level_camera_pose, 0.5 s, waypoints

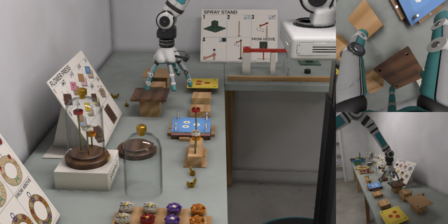R -11 597 1903, 0 100 -1, -100 0 10, 158, tips 0 -90 147, 112 -36 130, 52 72 147, -53 73 147, -109 -36 132. Base. Camera 730, -1 35 94, 100 1 0
R497649726500600499400500510158t500500500i500500500m500500500r500500500l500500500 B500500500

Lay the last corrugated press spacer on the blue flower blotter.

R487652774499600500400499510158t500501500m500499500l497499497
